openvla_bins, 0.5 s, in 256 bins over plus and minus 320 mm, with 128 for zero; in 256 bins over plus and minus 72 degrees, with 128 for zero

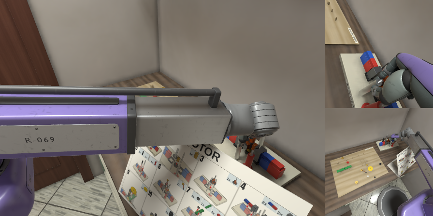R 268 114 650, 5 78 62, 40 -59 70, 0, tips 16 38 122, 16 63 122, 7 33 70, -8 29 64, -17 31 57. Base. Camera 584, -3 -82 -57

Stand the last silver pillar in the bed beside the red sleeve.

128 130 129 128 128 128 2 127 127 128 128 129 128 128 128 128 128 128 128 128 128 128 128 128 128
